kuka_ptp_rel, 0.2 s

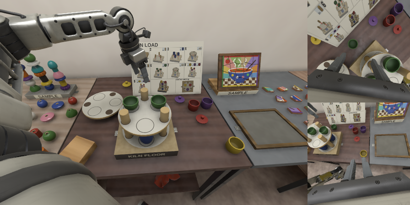R joints 112 73 -94 130 -79 59 9, 399 -166 275, 41 50 -77, 77 -64 -1, 19. L joints 112 67 -107 99 -82 78 6, 478 335 203, 21 -11 -97, -41 -91 2, 75. Torso joints 373. Base. Head 32 43. Camera 111 44 472, 63 39 -68, 53 -85 0

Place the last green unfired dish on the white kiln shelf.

R: PTP_REL {A1 0.02, A2 -0.02, A3 0.01, A4 0.02, A5 -0.01, A6 0.01, A7 0.05}
L: PTP_REL {A1 -4.32, A2 -5.23, A3 -1.19, A4 -7.50, A5 -0.65, A6 -1.79, A7 -0.89}
